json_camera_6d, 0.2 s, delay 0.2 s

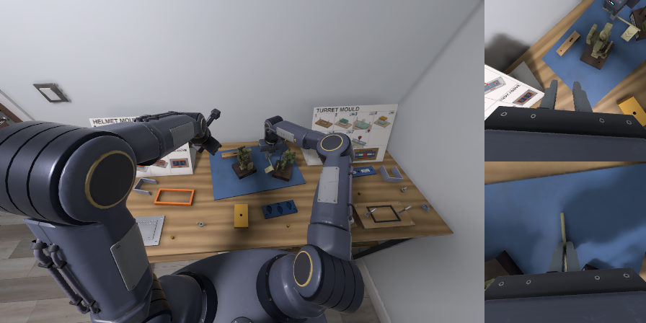R 141 -27 949, -1 62 78, 98 -14 12, 4. L -121 -56 686, 9 19 98, 77 61 -19, 26. Base. Camera 743, 0 -63 -78
{"right": {"position": [0.141, -0.027, 0.949], "rotation": [-0.183, -0.773, 0.608, 0.983, -0.136, 0.124], "gripper": 0.004}, "left": {"position": [-0.121, -0.056, 0.686], "rotation": [0.632, -0.769, 0.092, 0.770, 0.610, -0.187], "gripper": 0.026}, "base": [0.000, 0.000, 0.000]}

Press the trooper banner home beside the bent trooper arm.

{"right": {"position": [0.138, -0.029, 0.945], "rotation": [-0.183, -0.773, 0.608, 0.983, -0.136, 0.124], "gripper": 0.000}, "left": {"position": [-0.117, -0.055, 0.683], "rotation": [0.661, -0.748, 0.055, 0.741, 0.641, -0.200], "gripper": 0.013}, "base": [0.000, 0.000, 0.000]}
